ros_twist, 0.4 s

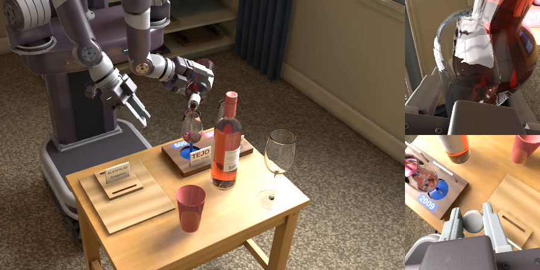R 421 -26 681, 45 43 -78, 70 -72 1, 30. L 300 244 655, 16 86 -49, -25 -44 -86, 76. Base. Camera 1357 -473 1416, -66 46 -60, 54 84 5

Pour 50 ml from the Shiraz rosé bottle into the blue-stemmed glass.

right_twist: {linear: {x: 0.000, y: 0.000, z: 0.000}, angular: {x: 0.00, y: 0.00, z: 0.00}}
right_gripper: {position: 0.025}
left_twist: {linear: {x: 0.000, y: 0.001, z: 0.003}, angular: {x: 0.00, y: 0.00, z: 0.00}}
left_gripper: {position: 0.066}
cmd_vel: {linear: {x: 0.000, y: 0.000}, angular: {z: 0.000}}
